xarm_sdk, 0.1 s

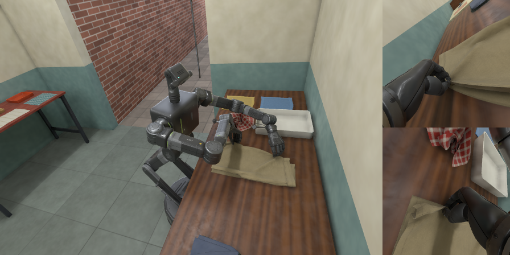R 306 184 34, 13 -31 -94, 14 95 -29, 0, tips 15 46 122, 16 58 125, 3 54 124, -12 51 122, -28 53 109. L 581 186 34, 19 -21 -96, -55 78 -29, 0, tips 16 -46 122, 22 -57 125, 4 -53 124, -12 -50 121, -27 -52 109. Base. Camera 761 -824 986, -50 64 -58, 83 54 -13
right.set_servo_cartesian([306.2, 183.9, 33.8, -162.9, 9.6, 174.6])
right.set_gripper_position(0)
right.move_thumb(14.6, 46.2, 121.6)
right.move_index(16.4, 58.4, 125.2)
right.move_middle(3.0, 54.0, 124.1)
right.move_ring(-12.2, 51.4, 122.0)
right.move_little(-27.6, 52.8, 109.3)
left.set_servo_cartesian([580.6, 185.8, 34.1, -163.3, 1.9, -144.1])
left.set_gripper_position(0)
left.move_thumb(16.2, -46.5, 121.5)
left.move_index(21.6, -56.9, 125.2)
left.move_middle(3.6, -53.4, 124.2)
left.move_ring(-12.3, -50.4, 121.2)
left.move_little(-27.5, -52.3, 109.4)
base.move(0.0, 0.0, 0.0)

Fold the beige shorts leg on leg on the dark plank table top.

right.set_servo_cartesian([306.0, 182.9, 38.6, -162.9, 9.6, 174.6])
right.move_thumb(19.3, 72.1, 106.9)
right.move_index(19.5, 38.9, 117.2)
right.move_middle(4.1, 47.0, 121.1)
right.move_ring(-12.1, 52.0, 122.0)
left.set_servo_cartesian([581.5, 184.8, 37.6, -163.3, 1.8, -144.0])
left.move_thumb(19.2, -70.6, 108.1)
left.move_index(19.8, -38.7, 117.1)
left.move_middle(4.4, -47.1, 120.7)
left.move_ring(-12.3, -51.2, 121.2)
left.move_little(-27.4, -52.3, 109.4)
base.move(0.0, -0.2, 0.0)
